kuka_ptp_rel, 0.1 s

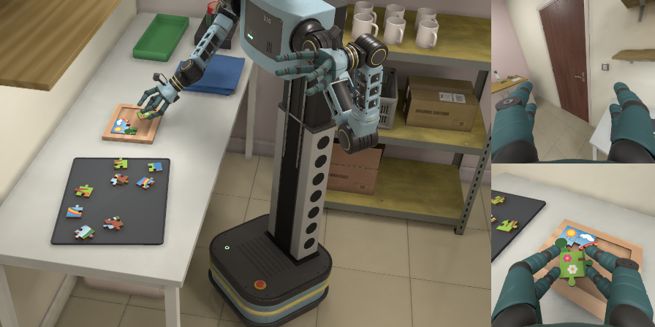R joints -46 44 -7 120 144 35 -9, 364 -348 80, 79 -16 -59, -19 -98 0, 34, tips 19 -25 131, 19 25 131, -19 27 131, -19 -27 131. L joints 3 45 73 132 -97 85 -100, 361 470 627, 99 -8 -7, -9 -99 -12, 112, tips 19 66 131, 19 -66 131, -19 -66 131, -19 66 131. Torso joints 832. Base. Camera 1234 1504 1381, -47 -65 -60, -83 56 4

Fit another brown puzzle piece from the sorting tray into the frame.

R: PTP_REL {A1 -0.32, A2 2.55, A3 0.53, A4 -0.98, A5 0.09, A6 -4.04, A7 0.17}
R: GRIP(34.5)
